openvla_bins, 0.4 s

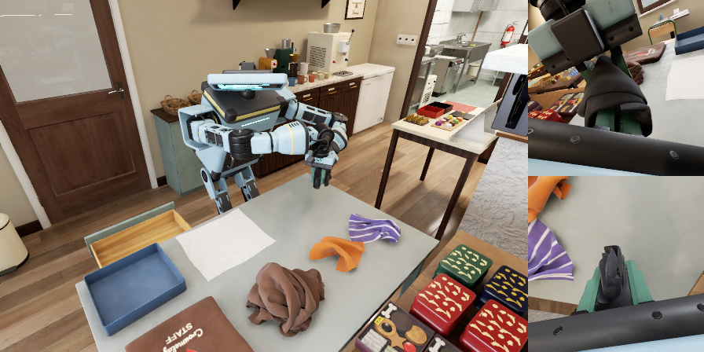R 224 17 1215, 0 85 52, -92 -20 33, 28. L 234 -16 1230, -39 52 -76, -73 34 60, 5. Base. Camera 1649, 0 -86 -51

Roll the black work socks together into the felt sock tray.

127 128 128 128 128 128 52 128 128 128 128 128 128 1 128 128 128
